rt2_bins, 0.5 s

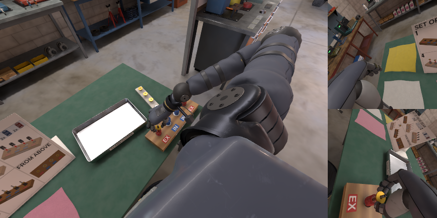R 302 -260 111, 4 -2 -100, 47 88 0, 22, tips 15 27 124, 24 63 125, 6 65 125, -10 43 56, -22 42 51. L 370 560 341, 0 0 -100, -82 -57 0, 96, tips 15 12 123, 21 -106 124, 4 -106 125, -13 -107 122, -28 -104 102. Base. Head -50 55. Camera 96 -55 674, 37 -44 -82, -77 -64 0

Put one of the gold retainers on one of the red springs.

0 128 128 119 128 128 128 236 128 128 128 128 128 128 128 128 128 128 128 128 128 128 128 128 128 128 128 128 128 0 128 128 128 128 128 128 128 128 128 128 128 128 128 128 128 128 128 128 128 128
